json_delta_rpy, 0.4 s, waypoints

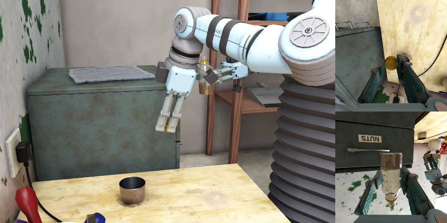R 520 36 225, 37 92 -16, -93 38 3, 45. L 390 363 186, 34 -2 -94, -74 61 -28, 28. Camera -79 860 414, 65 -70 -29, -73 -68 0

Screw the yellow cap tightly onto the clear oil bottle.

{"right": {"position": {"x": 0.1, "y": -0.2, "z": 0.0}, "grip": 0.31}, "left": {"position": {"x": 61.9, "y": -96.4, "z": 96.7}, "rotation": {"roll": -11.1, "pitch": -8.1, "yaw": 20.4}, "grip": 0.20}}
